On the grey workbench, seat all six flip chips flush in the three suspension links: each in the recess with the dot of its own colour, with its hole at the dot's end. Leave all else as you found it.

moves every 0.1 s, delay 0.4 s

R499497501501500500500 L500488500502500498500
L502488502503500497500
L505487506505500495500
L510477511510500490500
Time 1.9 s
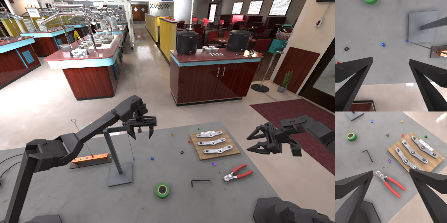C536 R588620352448582526542498591066 L467628370499600499400499493066

L516462517516500485500
L520445522522500479500
L523427526527500475500
L523410526530500471500
L521398524532500470500
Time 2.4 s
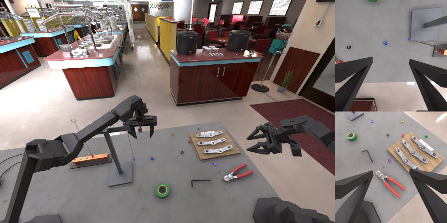C536 R588620352448582525542498591066 L468628371501600501400501493066

L516391519531500470500
L510388512530500471500
L504398506526500475500
L499413502521500480500
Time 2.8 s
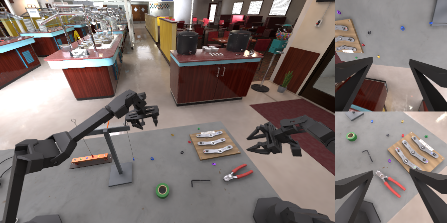C536 R588620352448582525542498591066 L476618379521596521403522496066

L496434498515500486500
hold
hold
L493469495
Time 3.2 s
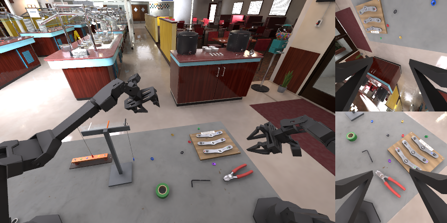C536 R588620352448582525542498591066 L482591385546575547413549507066

hold
hold
R496498503503498499500
R489500506505494497500
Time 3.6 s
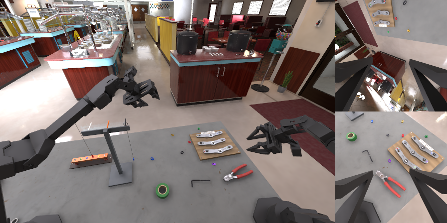C536 R588620352448582525542498591066 L483584386550569552416554510066

R478503510508486493500
R464508512511479489487
R452511514514471486500
R442513514517466484500
R437514515519463483500
R434514515520461483500
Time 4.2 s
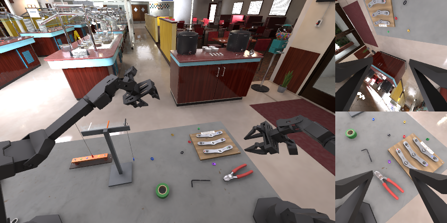C536 R584622353450583525535493593066 L483584386550569552416554510066

R433514515520460484500
R431514515520459484500
R430514515520459485500
R430514514521459485500
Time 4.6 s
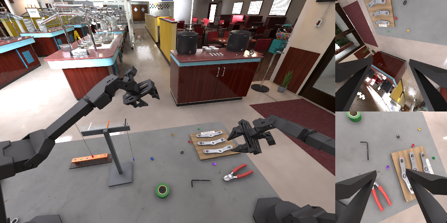C536 R571626356456587522504477597053 L483584386550569552416554510066

R429514514521458486500
R429514514521458486500
R429514514521458486500
R429514513521457487500
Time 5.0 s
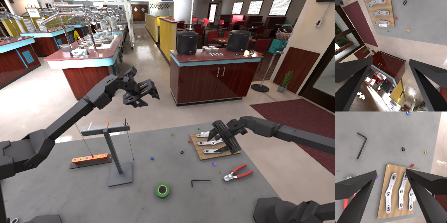C536 R551632360463590522458462583053 L483584386550569552416554510066

R428513512521457488500
R428513512521456488500
R429513511522457489500
R429514511522456489500
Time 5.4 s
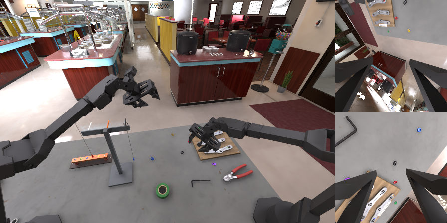C536 R531638364467591525421459546053 L483584386550569552416554510066

R430514510522456490500
R430514509522456491500
R434514508521459492500
R440515507520463494500
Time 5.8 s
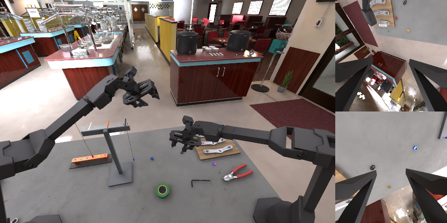C536 R510644368468590529405468496053 L483584386550569552416554510066

R449516506517469495500
R459518504514476497500
R471518502509484498500
R484518500
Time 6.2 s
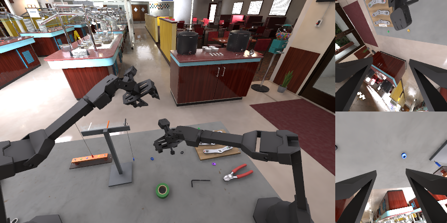C536 R490650370464587533417486446053 L483584386550569552416554510066

R492512500
R495504500502498501500
R497500500
hold
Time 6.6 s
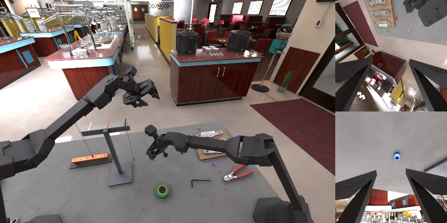C536 R477659371460585534437501423053 L483584386550569552416554510066

hold
hold
hold
R496497498501499502470
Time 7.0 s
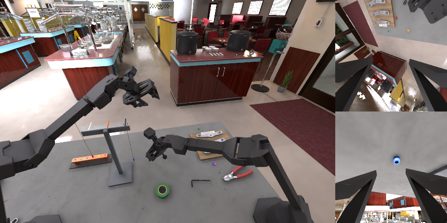C536 R476663371460585534438502421053 L483584386550569552416554510066

R495501496
R493504494501498503500
R492506493501498503500
R493506494
R494505496501498502500
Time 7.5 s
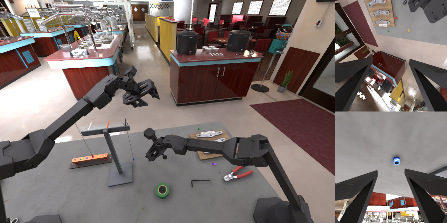C536 R476663371459585534438502421044 L483584386550569552416554510066

R496503498
R497501499
hold
hold
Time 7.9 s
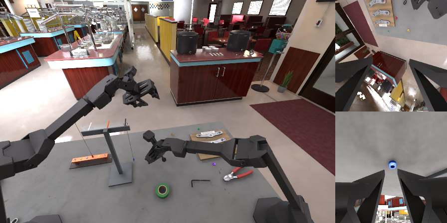C536 R474666370457584534440501420023 L483584386551569552416554510066

hold
hold
hold
R496494500
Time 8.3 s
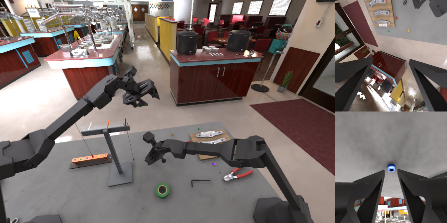C536 R474667369457584534440501420023 L483584386551569552416554510066

R494492500
hold
hold
R494490501
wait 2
R495491501501500502486
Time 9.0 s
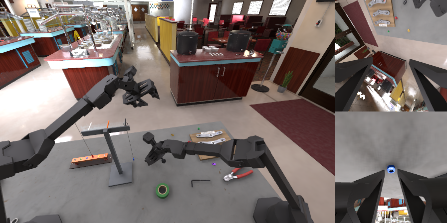C536 R474668369458584533440502420023 L483584386551569552416554510066

hold
hold
hold
hold
hold
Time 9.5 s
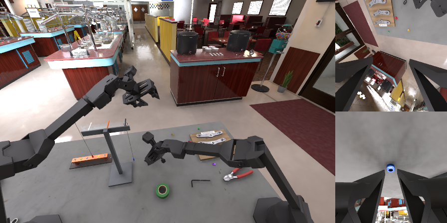C536 R474668369457584533440502420018 L483584386551569552416554510066

R496491501501500502490
hold
hold
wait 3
R496468503503500504500
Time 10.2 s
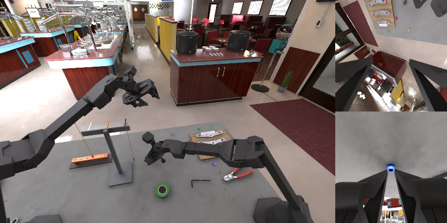C536 R474668369457584533440502420013 L483584386551569552416554510066

R499447507504499506500
R514436512504495505500
R532430519504491505500
R553438528503487504500
R568452533502485503500
R576464536502484503500
R579471537502483503500
R579475537502483503500
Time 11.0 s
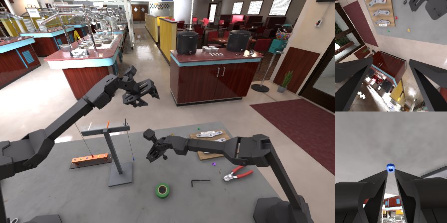C536 R477661371456584532445503417013 L483584386551569552416554510066

R579478537502482503500
R578482537501482503500
R577486538501482502500
R577488537500482502500
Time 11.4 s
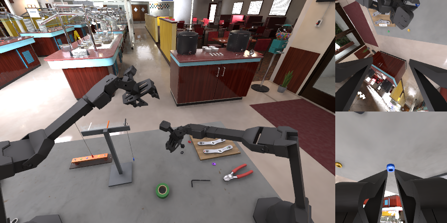C536 R499656380453585523463504407013 L483584386551569552416554510066

R577490536500482501500
R578491537500481501500
R579495536500481500500
R579495536500481500500
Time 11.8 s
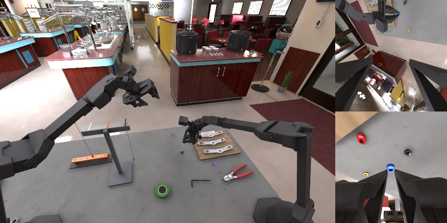C536 R524657391450586511485504401013 L483584386551569552416554510066

R578495535500481500500
R573496533500482500500
R567498530500484500500
R556499526501486500500
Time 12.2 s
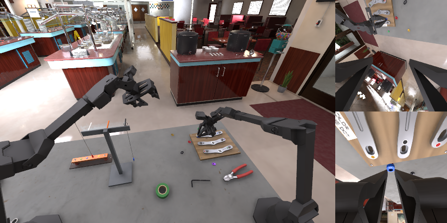C536 R547656401449586499507503400013 L483584386551569552416554510066

R546500521501489500500
R532501516501492500500
R521502511501495500500
hold
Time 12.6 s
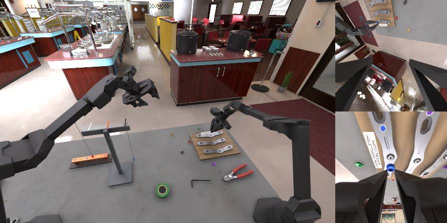C536 R568656409450586489525502403013 L483584386551569552416554510066

hold
R502495504
hold
hold
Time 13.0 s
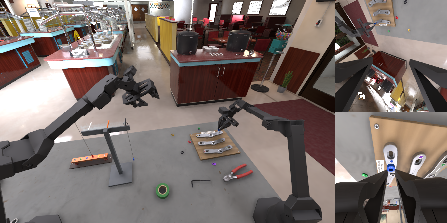C536 R582658415452586483537501407013 L483584386551569552416554510066

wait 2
R501496503501499503500
R501498503500499506500
R501500503500499507500
R501501503499500507500
R501502502
